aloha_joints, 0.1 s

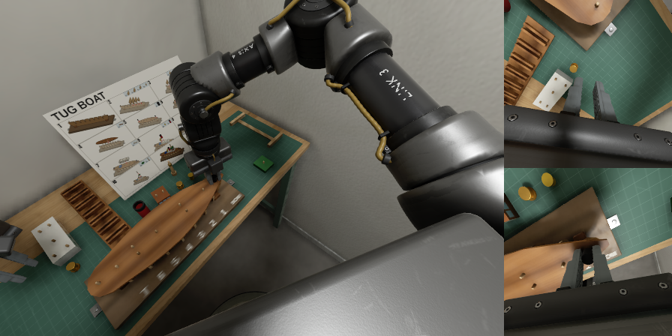R joints 105 3 -116 98 -62 11 -12, 490 -38 97, 1 1 -100, 28 -96 0, 16. L joints 124 58 -123 141 -75 8 -131, 354 358 163, 0 0 -100, -86 51 0, 18. Torso joints 710. Base. Camera 120 -25 599, 58 -20 -79, -33 -94 0
[2.161, 1.018, -2.144, 2.468, -1.301, 0.140, -2.295, 0.16, 1.831, 0.048, -2.033, 1.711, -1.086, 0.191, -0.201, 0.14, 0.710, 0.000, 0.000, 0.000]

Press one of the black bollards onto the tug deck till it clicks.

[2.159, 1.018, -2.145, 2.466, -1.301, 0.139, -2.296, 0.16, 1.829, 0.046, -2.035, 1.710, -1.087, 0.190, -0.201, 0.00, 0.710, 0.000, 0.000, 0.000]
